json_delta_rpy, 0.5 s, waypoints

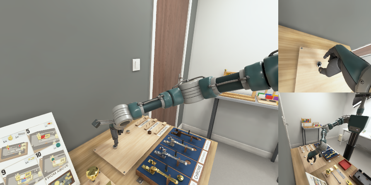R 669 -112 45, 0 0 -100, 78 -62 0, 22, tips 15 21 125, 15 73 126, 6 43 74, -10 40 66, -21 39 59. Base. Camera 302 313 484, 45 -84 -30, -88 -48 1

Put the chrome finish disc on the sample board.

{"arm": {"position": {"x": -1.0, "y": 1.9, "z": -27.5}, "grip": 0.24, "thumb": {"thumb_x": 0.1, "thumb_y": -0.2, "thumb_z": 0.0}, "index": {"index_x": -0.1, "index_y": 0.5, "index_z": 0.0}, "middle": {"middle_x": -0.8, "middle_y": 0.5, "middle_z": -0.5}, "ring": {"ring_x": -0.1, "ring_y": 0.0, "ring_z": -0.4}, "little": {"little_x": 0.8, "little_y": 0.5, "little_z": -0.3}}}
